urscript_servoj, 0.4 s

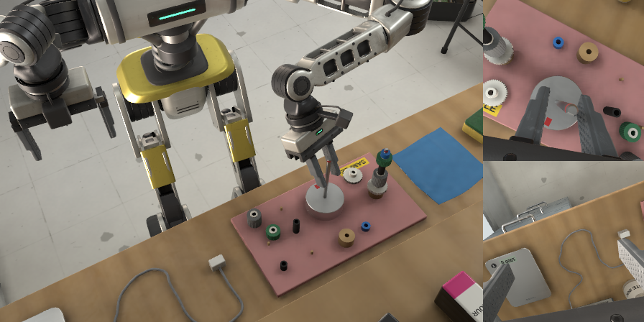R joints 128 55 -96 106 -61 108 -126, 368 -247 338, 0 0 -100, 0 100 0, 110. L joints 88 45 -94 123 -123 91 101, 447 180 119, 45 18 -88, 38 -93 0, 30. Torso joints 380. Base. Camera 992 -152 970, -59 17 -79, 35 94 -6
servoj([2.2374, 0.9677, -1.6672, 1.8526, -1.0688, 1.8923, -2.1907]) # right
rq_move(0) # right
servoj([1.5370, 0.7844, -1.6470, 2.1397, -2.1402, 1.5919, 1.7579]) # left
rq_move(185) # left
set_torso([0.380])
set_base([0.000, 0.000, 0.0000])

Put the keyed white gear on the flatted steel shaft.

servoj([2.2377, 0.9686, -1.6670, 1.8535, -1.0686, 1.8924, -2.1906]) # right
servoj([1.5732, 0.7872, -1.6121, 2.1458, -2.0870, 1.6247, 1.7404]) # left
rq_move(174) # left
set_base([0.000, 0.000, -0.0001])
